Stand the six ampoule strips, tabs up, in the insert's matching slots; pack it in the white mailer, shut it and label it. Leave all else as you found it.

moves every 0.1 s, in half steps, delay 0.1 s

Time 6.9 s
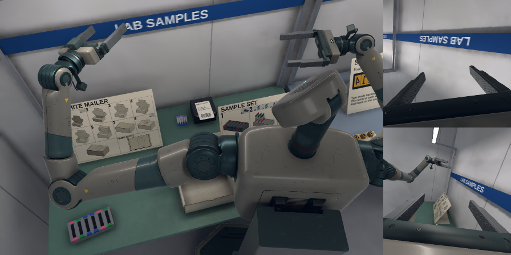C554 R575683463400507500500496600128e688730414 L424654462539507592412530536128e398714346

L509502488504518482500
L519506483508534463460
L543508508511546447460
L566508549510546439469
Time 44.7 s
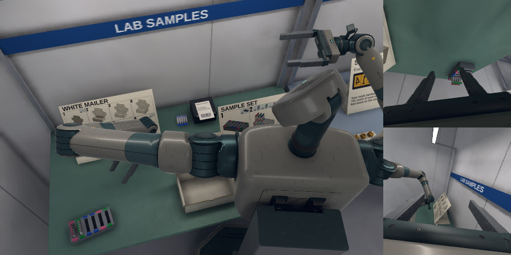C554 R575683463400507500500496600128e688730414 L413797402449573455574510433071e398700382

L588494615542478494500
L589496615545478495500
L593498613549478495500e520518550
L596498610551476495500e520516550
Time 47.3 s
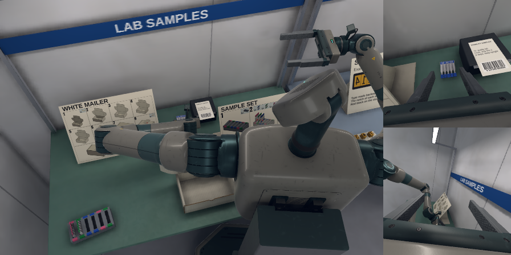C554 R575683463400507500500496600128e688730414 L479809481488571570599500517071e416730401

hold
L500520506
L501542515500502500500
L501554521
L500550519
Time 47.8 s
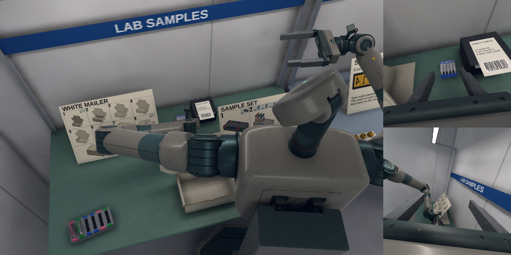C554 R575683463400507500500496600128e688730414 L479813483488571570599500516071e417733401

L501538515
L499526509
L499514504
hold
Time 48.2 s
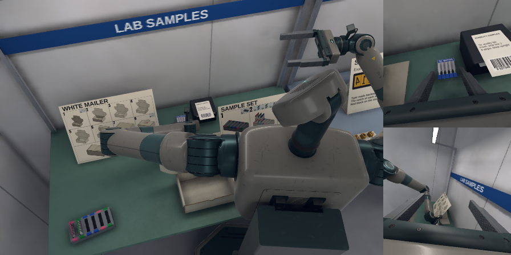C554 R575683463400507500500496600128e688730414 L479820486488571570599500516071e419736402

hold
hold
L501498497499500498494
hold
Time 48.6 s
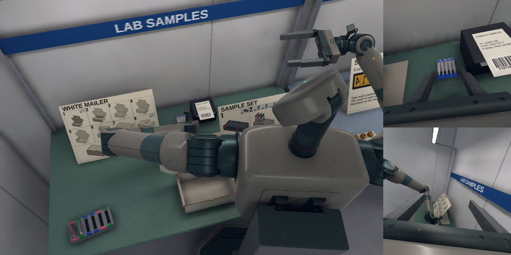C554 R575683463400507500500496600128e688730414 L479820486488571570599500516067e419736402

L499498498500500500494
hold
L499498498500500500494
hold
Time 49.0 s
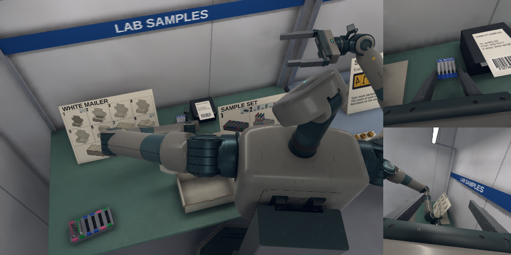C554 R575683463400507500500496600128e688730414 L479821486489571570599500516056e419736402

L501498497500500500494
hold
L501498497500500500494
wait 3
L503474490499502503500e492482507
L505448479493506505500
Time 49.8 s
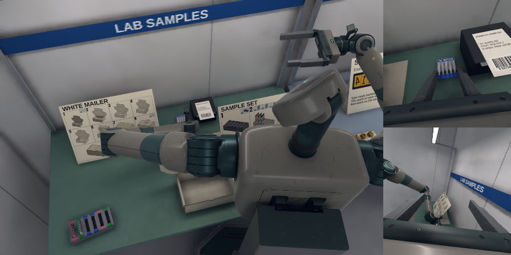C554 R575683463400507500500496600128e688730414 L479820486489571569599500516056e419735402

L507426447479516512500
L503422412462526520500
L490424387452534526500
L471428377445538530500
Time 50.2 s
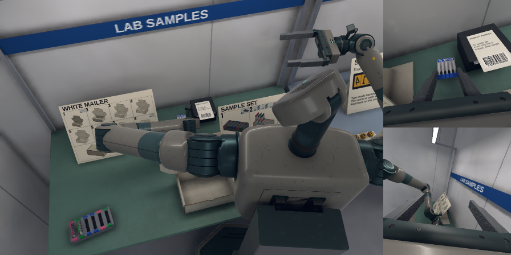C554 R575683463400507500500496600128e688730414 L479809477490579561599509506056e413724402

L447438374443540531500e457406486
L429444377441540531500
L413452380440540530500
L404460384439540532500
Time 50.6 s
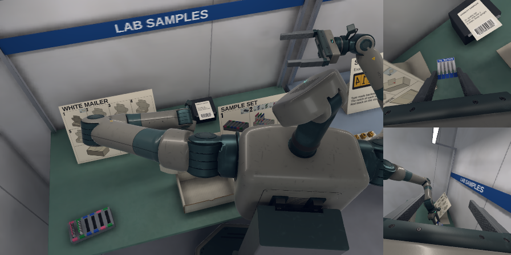C554 R575683463400507500500496600128e688730414 L470799457485592537594524478056e406709398

L395468384439540532500
L390474388439540532500
L387480390441540531500
L383484393441538531500
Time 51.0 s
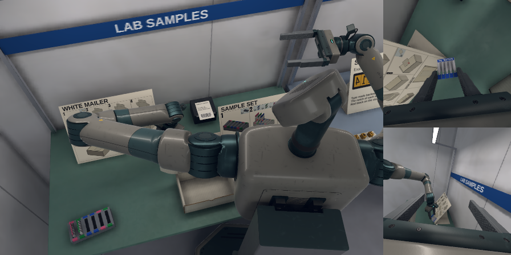C554 R575683463400507500500496600128e688730414 L453794439473596510581528448056e401701391

L382490395443538531500
L379492399443538531500
L379494399445536530500
L381496398447536529500
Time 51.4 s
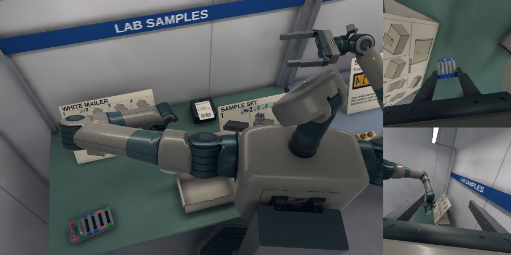C554 R575683463400507500500496600128e688730414 L433792422456589487562519424056e398698385

L386496394451534528500
L392494392454532527500
L400494387465524521500
L409492386479514514500
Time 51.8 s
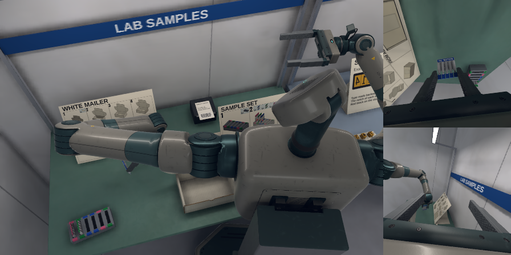C554 R575683463400507500500496600128e688730414 L413792405439575474543504410056e396696378

L417494381
L423494379496502501500
Re499500503 L429494377e491432401
L432492375
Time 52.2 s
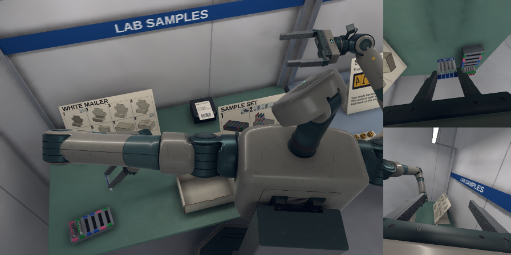C554 R575683463400507500500496600128e688730414 L398792385435571472539500408056e393685362

L437492376
L442490372
L443490370
L449488374e513432434
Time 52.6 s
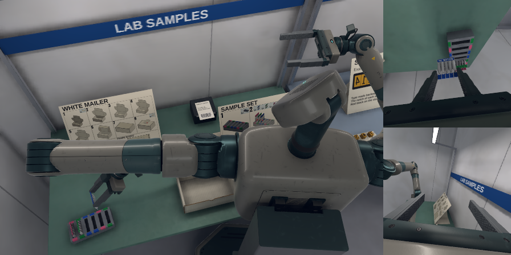C554 R575683463400507500500496600128e688730414 L387791365435571472539500408056e393673348

L466490410e510456452
L483494451
hold
hold
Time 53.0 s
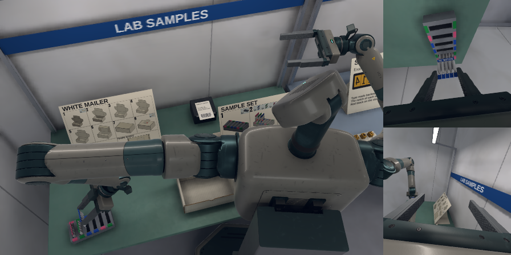C554 R575682463400507500500496600128e688730414 L381790351435571472539500408056e395667341

L502498499
hold
hold
hold
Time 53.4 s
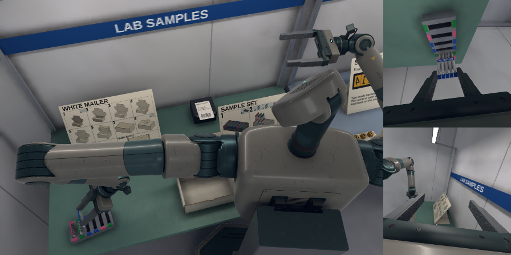C554 R575683463400507500500496600128e688730414 L381790351435571472539499408056e395667341

L505498496
L505498496
hold
hold
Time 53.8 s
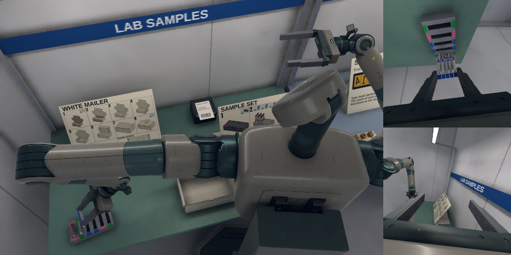C554 R575683463400507500500496600128e688730414 L381790351435571472539499408056e395668342

hold
L501516497501500502500
L500534500
L500548500499502504500
L499550503
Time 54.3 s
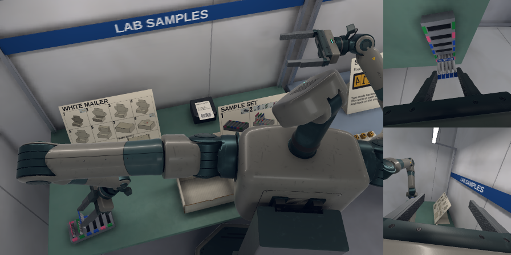C554 R575683463400507500500496600128e688730414 L381793351435570472539500408056e394672346

L500548500
L502544499
L503542497
L503540497
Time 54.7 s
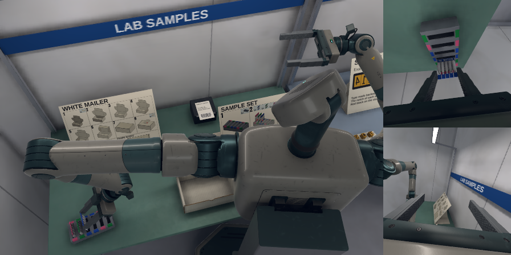C554 R575683463400507500500496600128e688730414 L381802351434569472538500408056e393679353

L501534497
L501526497
L501514497
L504506499
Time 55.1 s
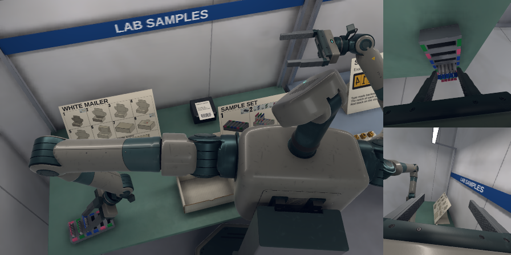C554 R575683463400507500500496600128e688730414 L381807351434569472538500408056e393684357

hold
hold
hold
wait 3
L500498500
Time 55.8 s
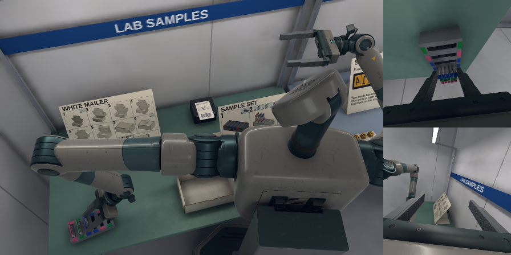C554 R575683463400507500500496600128e688730414 L381808351434570472538500408056e393684357

hold
hold
hold
L501498497501500502518
hold
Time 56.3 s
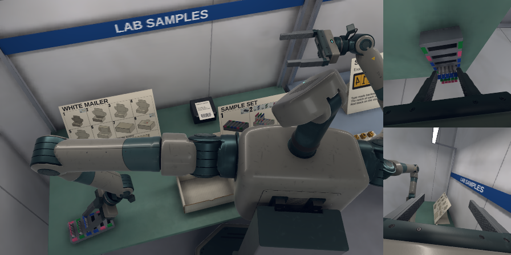C554 R575683463400507500500496600128e688730414 L381808351434570472538500408057e393684357

hold
hold
L504494499
L514472504
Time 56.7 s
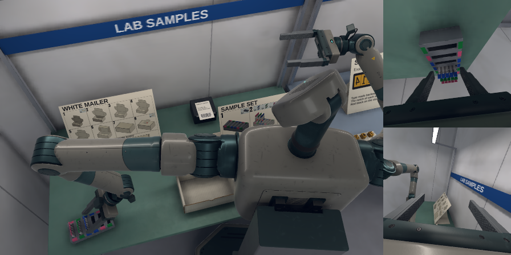C554 R575683463400507500500496600128e688730414 L381808351433569473538500408074e393684358

L524450515501500497500
L543456549501502491500
L555476584502506482506
L569500611504508475500
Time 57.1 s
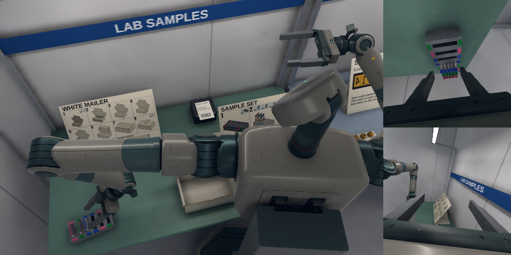C554 R575683463400507500500496600128e688730414 L387802358436572474537499407080e393680354

L577508621505510471500
L585510625504510469500
L591506620503512467500
L596500616505512466500
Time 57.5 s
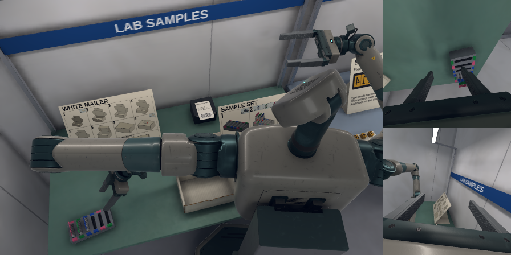C554 R575683464400507500500496600128e688730414 L400804379448583478531494405080e393683358

L600496613505512466500
L603492612507512466500
L606490609505512466500
L610486605505512466500
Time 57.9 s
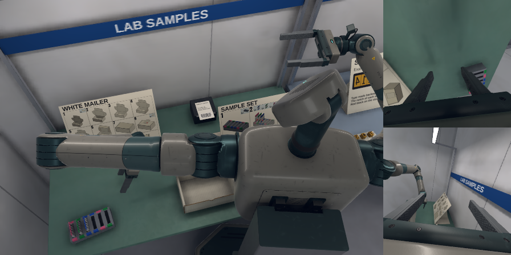C554 R575683463400507500500496600128e688730414 L417803397464592483523491403080e393686364

L613484602505510466500
L614482600504510464500
L616480599506512464500
L617478596506512464500e513520566
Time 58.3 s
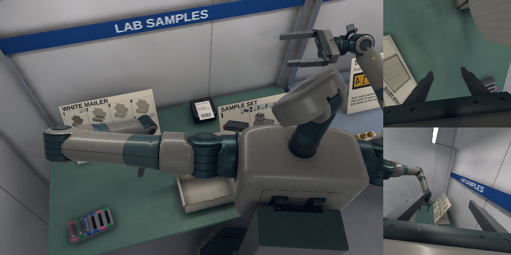C554 R575683463400507500500496600128e688730414 L436800415482598487515489402080e395691373

L619478596506512464500
L620478598504512464500
L622476599504512464500
L620478598504512464500
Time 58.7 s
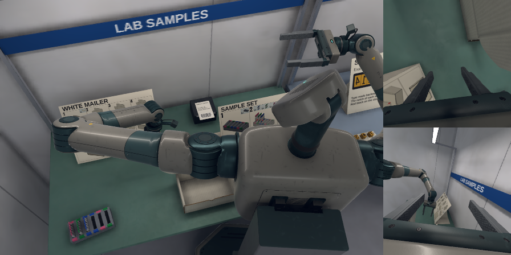C554 R575683463400507500500496600128e688730414 L456797431502599490506489401080e398695385

L619480596506510464500
L618480594506510464500
L620482593506510464500
L620482593505510466500
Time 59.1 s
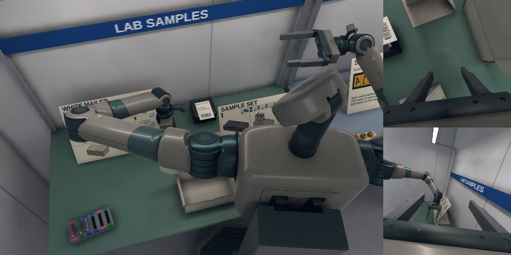C554 R575683463400507500500496600128e689730414 L476794447521597491498491400080e403699398

L618484594505512466500
L618486594505510466500
L619488596505510466500e557534582
L618490594506510468500e563536582
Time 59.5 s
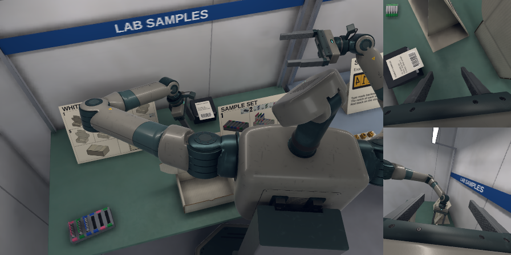C554 R575683463400507500500496600128e689730414 L496792463539591491490494401080e412705412

L618492594506510468500e569538582
L618498592505508473500
L618504588505506477500
L619510585505504485500
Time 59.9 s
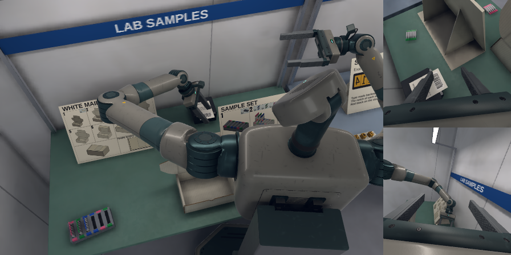C554 R575683463400507500500496600128e689730414 L516792479553584490484498401080e424712425

L620516581504502492500
L620524576e614534583
L621528572e621530578
L622534569e627528572
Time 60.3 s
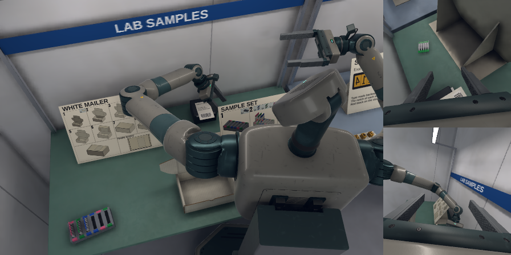C554 R575683463400507500500496600128e689730414 L537795492556582489482499402080e442718438

L623536567e635534564
L622542563e642532558
L621544559e647534550
L622548557e656532540
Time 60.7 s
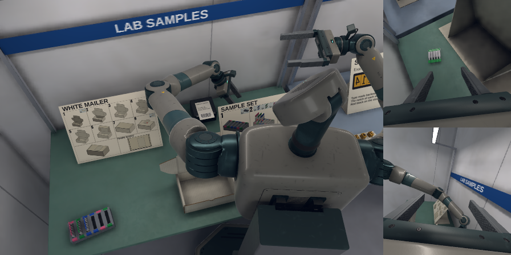C554 R576683463400507500500496600128e689730414 L558802503557582489482499402080e465723448

L615548550e657530531
L582534534
L541518515
hold
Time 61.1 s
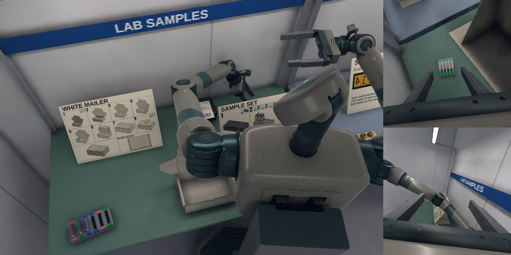C554 R576683464400507500500496600128e689730414 L574809510556582489482499402080e485727452

hold
hold
hold
hold
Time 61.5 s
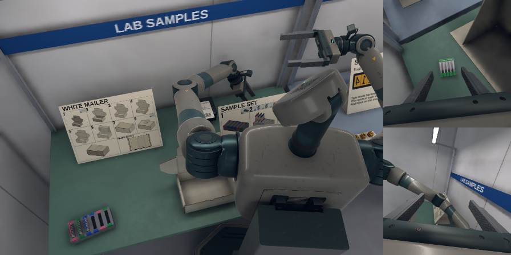C554 R576683463400507500500496600128e689730414 L573809509556582490483500401080e485727452

hold
hold
L497498497
hold
hold
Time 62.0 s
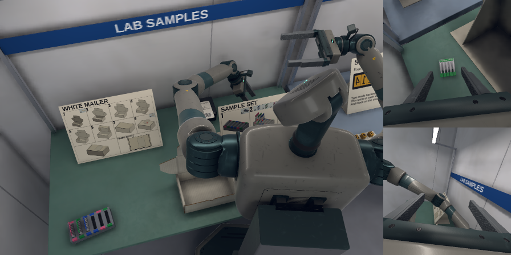C554 R576683463400507500500496600128e689730414 L573809510556582490483500401080e485727452

hold
hold
L505520496499500498494
L511542496
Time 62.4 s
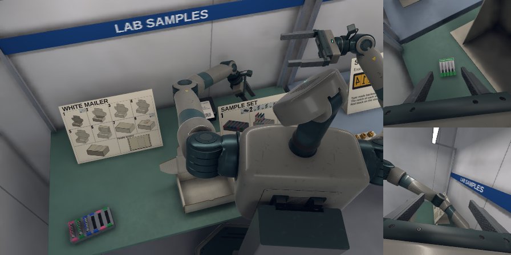C554 R576683463400507500500496600128e689730414 L573810510556582490483500401074e486727452

L515556495499502498500
L516550497502502499497
L513540495
L509526495
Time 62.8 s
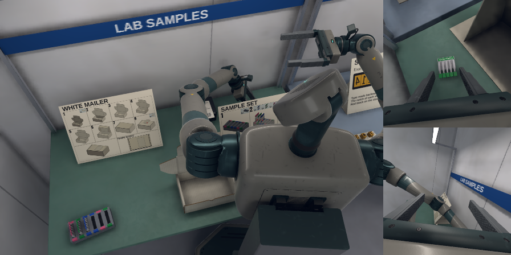C554 R576683463400507500500496600128e689730414 L576819509557582489482500402071e493733450

L503514497
hold
hold
hold
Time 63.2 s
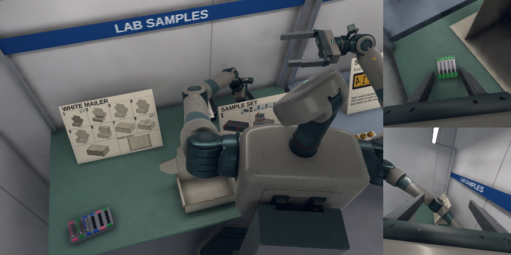C554 R576683463400507500500496600128e689730414 L577821509557582490482500402071e495734449

L499496496500500500494
hold
hold
L497498497500500500494
hold
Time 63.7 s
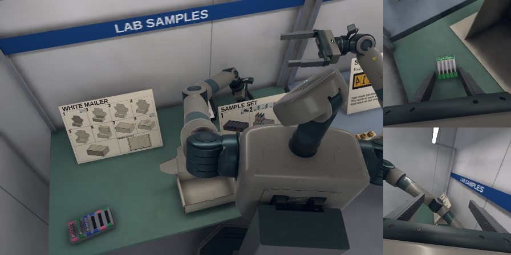C554 R576683463400507500500496600128e689730414 L577821509557582490482500402059e495734449

L499498496500500500494
hold
L499496496500500500494
hold
L497496497500500500494
hold
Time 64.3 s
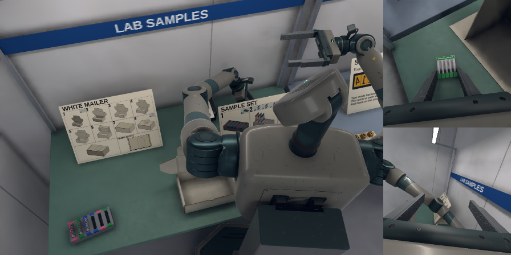C554 R576683463400507500500496600128e689730414 L577821509556582489482500402056e495734449

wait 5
L498468494
L499438490499500498500
L499398479498502494500e440454515
L499376468495504491500e433446515
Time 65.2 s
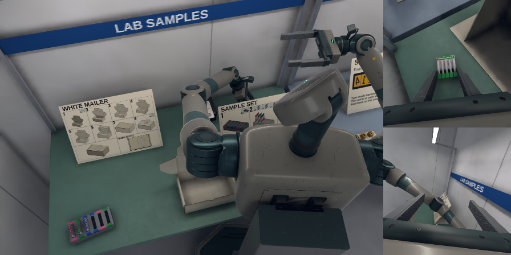C554 R576683463400507500500496600128e689730414 L577815509557582490482500402056e489730450

L501362461493504492500e435440515
L502358459493506492500e443440514
L503356461493506492500e452438513
L504356463494506494500
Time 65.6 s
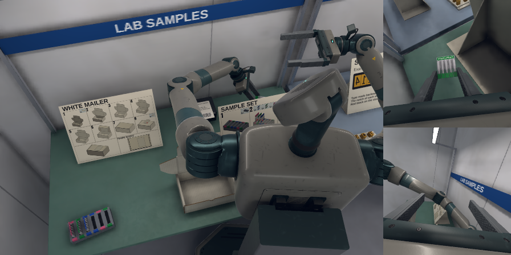C554 R576683463400507500500496600128e689730414 L577793503560579486480498402056e477719453

L503356465
L503354465497504497500
L503356465e474428511
L504356464498502501500
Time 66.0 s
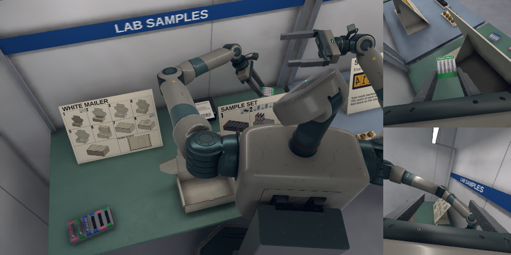C554 R576683463400507500500496600128e689730414 L578769497561577484478497403056e470708454

L504358464501500504500
L504360464502500506500
L501360466504498505500e490416508
L499360466504496505500e491412505
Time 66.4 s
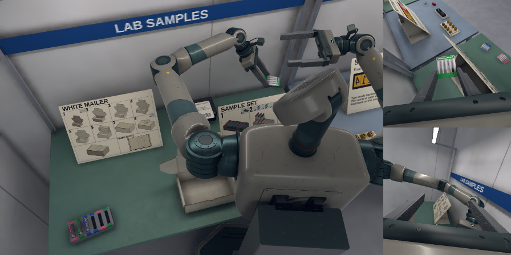C554 R576683463400507500500496600128e689730414 L579746492560579484478497402056e466694456

L497360467505494507500e491408503
L497368467505494507500e496412499
L496406476504496505500
L497450486
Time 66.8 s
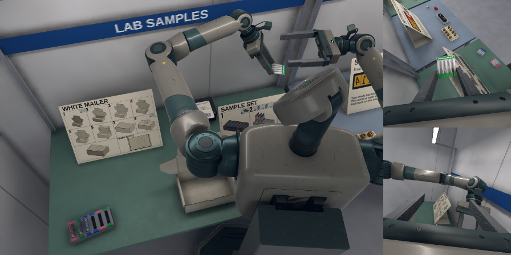C554 R576683463400507500500496600128e689730414 L578723487557581489482500402056e464679456

hold
hold
hold
L499498496
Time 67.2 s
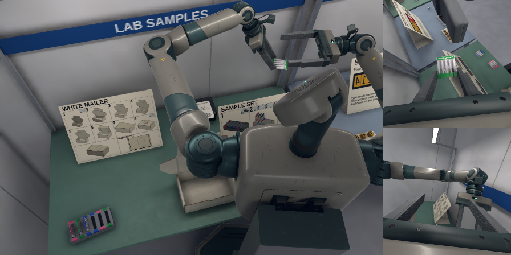C554 R576683463400507500500496600128e689730414 L578719486557582489482500402056e464678456

B498501501
B493505504
B486511507
B477518511
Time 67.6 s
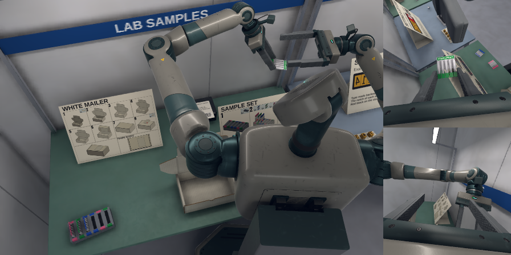C554 R574683462400507500499496600128e686730412 L577720485556582490483499402056e461678452

B469523516
B463528520
B457533522
B452536524
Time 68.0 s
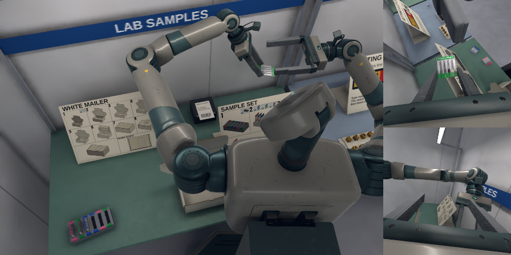C554 R556683449400507495494496600128e669729405 L557719473557582493488500401056e442678432

B448539527
B445540529
B443542530
B442542530
